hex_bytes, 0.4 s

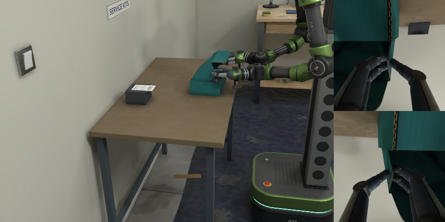R 281 664 2087, -100 7 1, 0 12 -99, 0, tips 0 -7 144, 12 8 147, -12 7 145. L 222 665 1859, -88 7 46, -47 -11 -88, 0, tips 0 7 144, 12 -8 146, -12 -6 146. Base. Camera 1596, -2 43 90, 100 4 0

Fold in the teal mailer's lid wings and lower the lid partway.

8468197E58157607E4FF48007F88118007EF7F68008008008517E87E47FA77282DFF8800800800800800800800800800800800800
